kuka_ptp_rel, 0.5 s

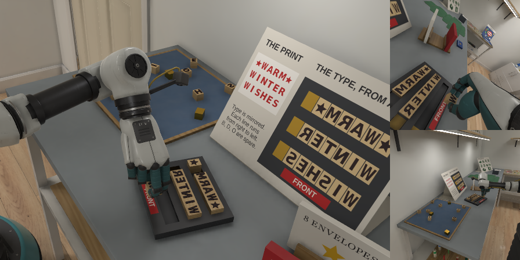R joints 2 63 94 28 -105 110, 337 -639 79, 0 0 -100, -36 -93 0, 17, tips 14 30 124, 23 62 125, 6 61 125, -10 43 56, -22 42 51. Torso joints 312. Base. Camera -26 -1068 635, 59 54 -60, 71 -71 6

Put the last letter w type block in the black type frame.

PTP_REL {A1 -0.14, A2 0.14, A3 0.05, A4 0.17, A5 0.09, A6 0.13}
GRIP(2.3)
SET_base({forward 11.1, left 15.7, turn_left -4.50})
